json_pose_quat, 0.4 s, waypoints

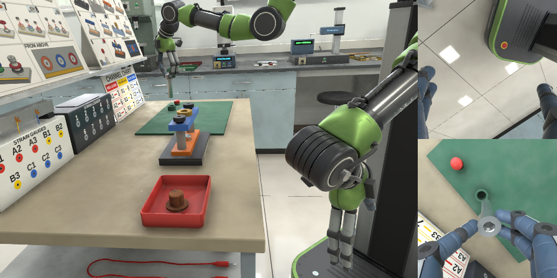R 387 -718 961, 0 2 -100, -29 96 2, 20, tips 0 -19 144, 12 18 146, -12 18 146. L 418 115 741, -30 7 -95, -94 -19 28, 126, tips 0 75 145, 12 -74 147, -12 -74 147. Base. Camera 884 341 1114, -50 -79 -36, -83 55 -5
{"right": {"position": [0.387, -0.718, 0.961], "rotation": [0.001, 0.147, -0.989, -0.010], "gripper": 0.020, "thumb": [0.000, -0.019, 0.144], "index": [0.012, 0.018, 0.146], "middle": [-0.012, 0.018, 0.146]}, "left": {"position": [0.418, 0.115, 0.741], "rotation": [0.068, 0.759, -0.632, -0.139], "gripper": 0.126, "thumb": [0.000, 0.075, 0.145], "index": [0.012, -0.074, 0.147], "middle": [-0.012, -0.074, 0.147]}, "base": [0.000, 0.000, 0.000]}

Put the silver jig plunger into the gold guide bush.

{"right": {"position": [0.445, -0.565, 1.003], "rotation": [0.002, 0.145, -0.989, -0.013], "gripper": 0.005, "thumb": [0.000, -0.006, 0.139], "index": [0.012, 0.008, 0.143], "middle": [-0.012, 0.008, 0.143]}, "left": {"rotation": [0.069, 0.759, -0.632, -0.139]}}
